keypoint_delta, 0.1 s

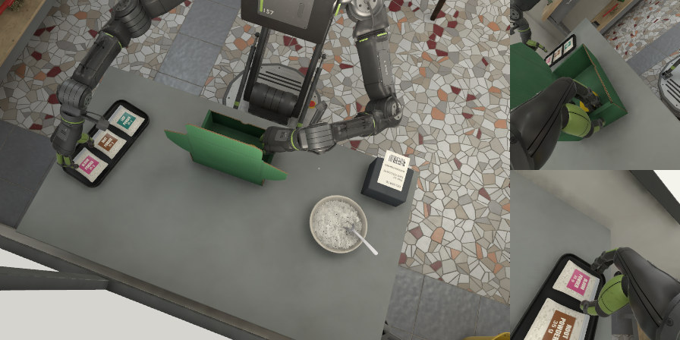R -481 1066 388, 0 100 0, -58 0 -82, 61, tips 15 9 124, 24 85 126, 6 85 125, -9 40 66, -21 39 60. L 104 1056 421, -1 100 0, 94 1 -35, 14, tips 15 -32 125, 24 -61 126, 6 -61 125, -10 -41 66, -22 -39 60. Base. Camera 1134, 4 95 31, 100 -4 0

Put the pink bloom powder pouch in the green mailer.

R500500500503500504497500496t500500500i500500500m500500500r500500500l500500500 L500500500492500503508500497t500495500i500506500m500505500r499500500l500501500 B500500500
